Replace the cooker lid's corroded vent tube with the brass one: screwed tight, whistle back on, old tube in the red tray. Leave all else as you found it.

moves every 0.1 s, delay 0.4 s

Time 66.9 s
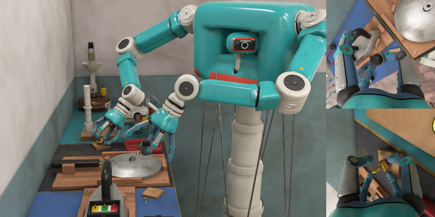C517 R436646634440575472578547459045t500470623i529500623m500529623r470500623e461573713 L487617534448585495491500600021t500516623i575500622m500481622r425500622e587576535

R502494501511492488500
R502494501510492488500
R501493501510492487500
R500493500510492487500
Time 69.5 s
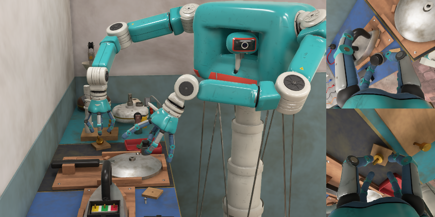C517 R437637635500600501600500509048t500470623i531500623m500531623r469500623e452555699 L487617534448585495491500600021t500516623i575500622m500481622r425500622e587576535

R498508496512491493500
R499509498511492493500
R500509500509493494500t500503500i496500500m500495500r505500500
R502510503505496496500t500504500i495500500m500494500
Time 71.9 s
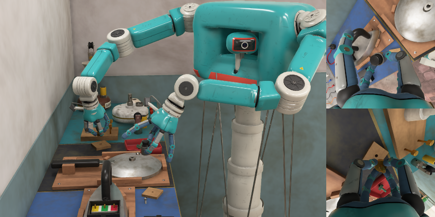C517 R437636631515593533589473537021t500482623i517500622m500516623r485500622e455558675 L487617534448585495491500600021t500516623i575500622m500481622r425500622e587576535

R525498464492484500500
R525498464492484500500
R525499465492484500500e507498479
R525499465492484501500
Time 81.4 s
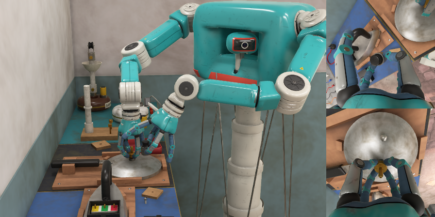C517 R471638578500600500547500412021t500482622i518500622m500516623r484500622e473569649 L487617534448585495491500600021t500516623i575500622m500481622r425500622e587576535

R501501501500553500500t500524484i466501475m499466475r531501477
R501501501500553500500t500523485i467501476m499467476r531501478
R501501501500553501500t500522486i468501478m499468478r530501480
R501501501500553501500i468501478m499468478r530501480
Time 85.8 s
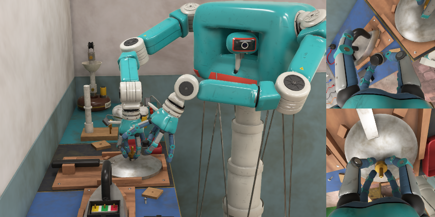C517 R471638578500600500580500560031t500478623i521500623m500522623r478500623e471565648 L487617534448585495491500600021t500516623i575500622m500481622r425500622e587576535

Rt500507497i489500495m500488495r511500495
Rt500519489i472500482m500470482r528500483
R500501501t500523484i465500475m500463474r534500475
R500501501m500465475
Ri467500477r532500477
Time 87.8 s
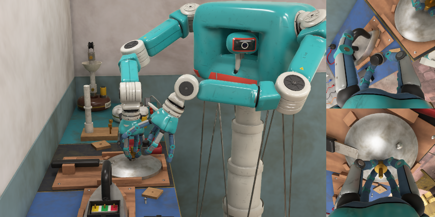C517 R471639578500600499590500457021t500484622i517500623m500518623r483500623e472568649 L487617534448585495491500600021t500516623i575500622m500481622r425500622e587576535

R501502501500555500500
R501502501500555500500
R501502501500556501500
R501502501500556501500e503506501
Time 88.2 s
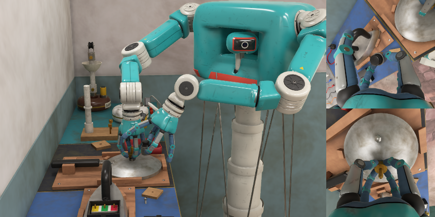C517 R471639578499600500529500404020t500484622i517500622m500518623r483500623e473570649 L487617534448585495491500600021t500516623i575500622m500481622r425500622e587576535

R501502501500555500500
R501502501500555500500
R501502501500555500500
R502502501500555500500i459501464m501458462r540501464
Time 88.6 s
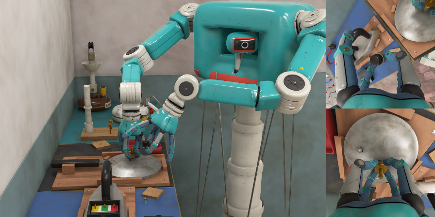C517 R471639578500600500449500414020t500484622i516500622m500518623r483500623e475573650 L487617534448585495491500600021t500516623i575500622m500481622r425500622e587576535

R502502501500555500500i459501464m501458462r540501464e504506501
R501502501500556501500i459501464m501458462r540501464
R501502501500555501500i459501464m501458462r540501464
R501502501500554500500t500523485i466501475m501465474r534501475
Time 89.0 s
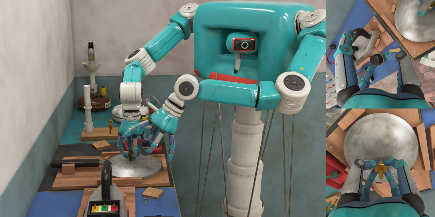C517 R471639578500600500402500480020t500484622i517500622m500518623r483500623e477576650 L487617534448585495491500600021t500516623i575500622m500481622r425500622e587576535

R501502501500547500500t500508496i487501494m500486494r513501494
R501502501500537500500t500499500i501500500m500501500r499500500
R501503501500522500500t500498500i502500500m500502500r498500500
R501503501500506500500t500497500i502500500m500503500r497500500
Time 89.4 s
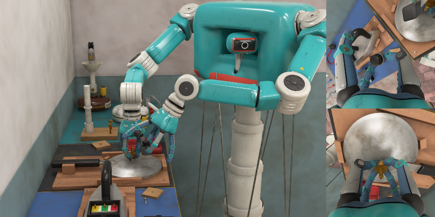C517 R472639578499600500419499558020t500484622i517500622m500518623r483500623e479579650 L487617534448585495491500600021t500516623i575500622m500481622r425500622e587576535

R501502501500487500500t500496500i503500500m500503500r497500500
R501502501500471500500t500494500i506500500m500505500r494500500e494493501
R500500500500458500500i506500500r496500500
R499499500500449500500i504500500
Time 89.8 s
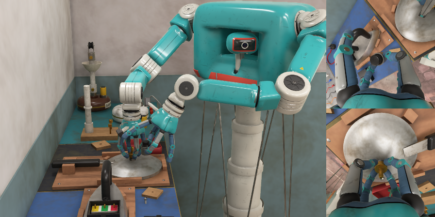C517 R471639578500600500461500592025t500482623i519500623m500520624r481500623e481582650 L487617534448585495491500600021t500516623i575500622m500481622r425500622e587576535

R500500500500445500500i501500500m500501500
R500500501500445500500
R500499501500445499500
R501500500500445499500
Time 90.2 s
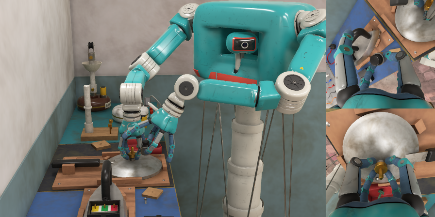C517 R472639578500600500430500571034t500476623i524500623m500524623r476500623e480580650 L487617534448585495491500600021t500516623i575500622m500481622r425500622e587576535

R500501501500445500500e492490499
R500500501500445500500
R500500501500445500500
R501500500500444500500
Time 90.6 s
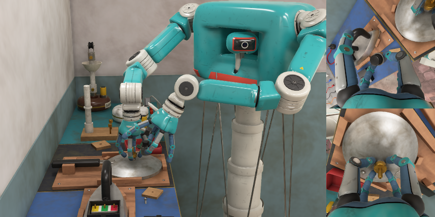C517 R471639578500600500400500497036t500475623i525500623m500525623r476500623e477577650 L487617534448585495491500600021t500516623i575500622m500481622r425500622e587576535

R501500500501444500500
R501500500501445500500
R500500500500445500500
R500501501500445499500e495491499
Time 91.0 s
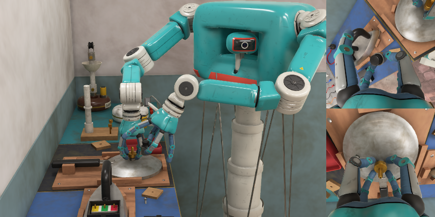C517 R471639578500600500434499424036t500475623i525500623m500525623r476500623e475573650 L487617534448585495491500600021t500516623i575500622m500481622r425500622e587576535

R501501501500444500500
R500500501500445500500
R500500501500445500500
R500500500500445500500
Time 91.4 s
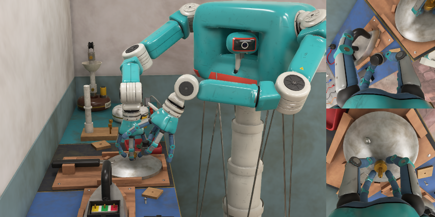C517 R471639578499600500512500401036t500475623i525500623m500525623r476500623e473571649 L487617534448585495491500600021t500516623i575500622m500481622r425500622e587576535

R501500500501444500500
R501501501501444500500
R501501501500444500500
R500500500500446500500t500503501i496500500m500495500r504500500e498492498
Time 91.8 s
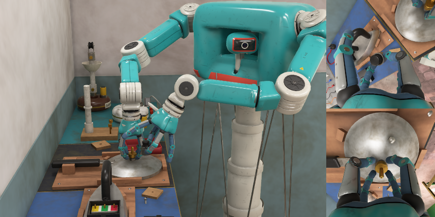C517 R471639578500600500581500442036t500475623i525500623m500525623r476500623e472568649 L487617534448585495491500600021t500516623i575500622m500481622r425500622e587576535

R501500500500453500500t500504501i495500500m500494500r505500500
R501500500500464500500
R501501501500479500500t500505500i495500500m500494500r505500500
Rt500506500i495500500m500499500r505500500
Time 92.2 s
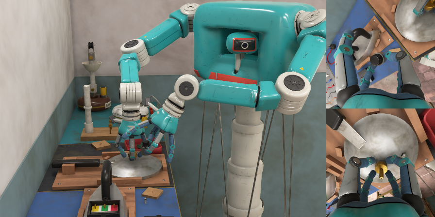C517 R471639578500600500598500521036t500475623i525500623m500525623r476500623e471566648 L487617534448585495491500600021t500516623i575500622m500481622r425500622e587576535

Rt500506500i500500499m500500499r505500500
Rt500506497i491500496m500489495r509500496
R500501501500502500500t500518489i473500484m500471483r526500484
R500501501500514500500t500527480i461500470m500459468r537500469
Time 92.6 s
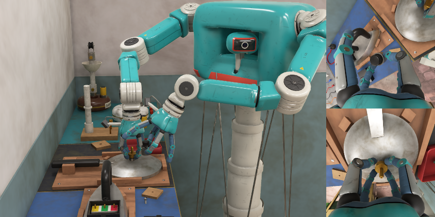C517 R472639578500600500573500568028t500480624i521500623m500520624r480500623e471564647 L487617534448585495491500600021t500516623i575500622m500481622r425500622e587576535

R501501501500529500500t500522485i467500477m500465476r531500477
R501500501500542500500t500521486r530500478
R501500502499551500500t500523484i464500473m500462472r532500475
R501501502499555501500t500520487i467501477m500465476r529501479e499502502
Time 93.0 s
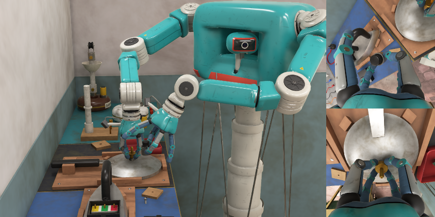C517 R471639578500600500573500568023t500483623i519500623m500519623r483500623e471564647 L487617534448585495491500600021t500516623i575500622m500481622r425500622e587576535

R501501501500555501500t500522486i465501475m500464474r531501477
R501501501500555500500t500524483i462501471m500461469r534501473
R501501501499555500500t500526482i461501469m501459467r536501471
R501501501499555501500i461501469r535501471
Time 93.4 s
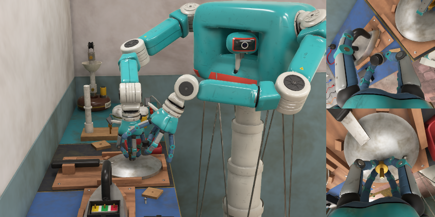C517 R471639578500600500599500517021t500484622i519500622m500519623r484500622e472566648 L487617534448585495491500600021t500516623i575500622m500481622r425500622e587576535

R501501501500555501500t500527480i460501466m501458464r537501468
R502501501500555500500i460501466r536501468
R502501501499555500500t500528479i459501464m501457462r538501466e501504501
R502501500499556501500i459501464m501457462r538501466
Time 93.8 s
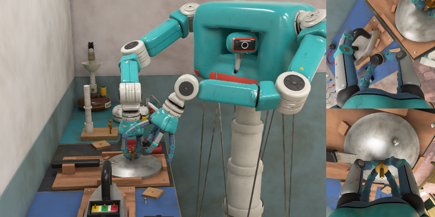C517 R471639579500600500579500439021t500485622i519500622m500519623r485500622e472568649 L487617534448585495491500600021t500516623i575500622m500481622r425500622e587576535

R502501500500556501500i459501464m501457462r538501466
R502501501500555500500i459501464m501457462r538501466
R501501501500555500500i459501464m501458463r537501466
R501501500500555500500i459501464m501458463r537502466
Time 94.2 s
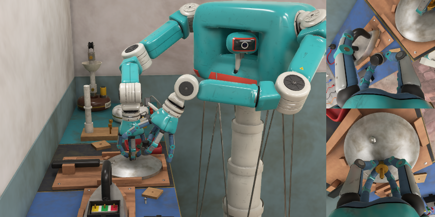C517 R471639579500600500509500400020t500485622i519500622m500519623r485500622e473571650 L487617534448585495491500600021t500516623i575500622m500481622r425500622e587576535

R501501500500555500500i459502464m501457462r537502466e503505500
R501501501500555501500i459502464m501457462r537502466
R501501501500555501500i459502464m501457462r537502467
R501501500500556500500i459502464m501457463r537502467
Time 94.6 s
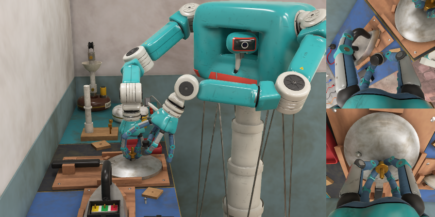C517 R472639579500600500432500426020t500485622i519500622m500519623r485500622e475574650 L487617534448585495491500600021t500516623i575500622m500481622r425500622e587576535

R501501500500556500500i459502464m502457463r537502467
R501501500500555500500i459502464m502457463r537502467e506505499
R500501501500553500500t500522486i465502475m502464474r531502477
R500501501500547500500t500508496i486501494m501486494r512501494
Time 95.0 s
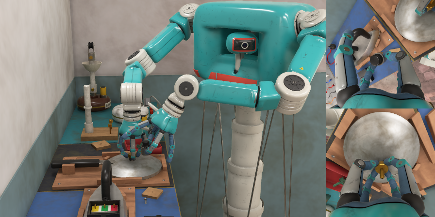C517 R472639579499600500400499500020t500485622i519500622m500519623r485500622e477577651 L487617534448585495491500600021t500516623i575500622m500481622r425500622e587576535

R501501501500537500500t500499500i501500500m500501500r499500500
R501502501500522500500t500498500i502500500m500502500r498500500
R501502501500506500500t500497500i502500500m500503500r497500500
R501501501500488500500t500497500i503500500m500503500r497500500
